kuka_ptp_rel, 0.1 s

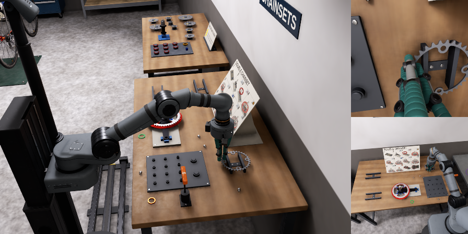R joints 13 -23 57 51 -24 85 -144, 699 51 35, 1 1 -100, 78 63 1, 12. Torso joints 722. Base. Camera 449 -1100 1070, 4 82 -57, 100 -8 -5

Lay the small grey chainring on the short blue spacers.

PTP_REL {A1 -0.50, A2 0.63, A3 -0.79, A4 -0.59, A5 -0.67, A6 1.73, A7 -0.79}
GRIP(0.1)
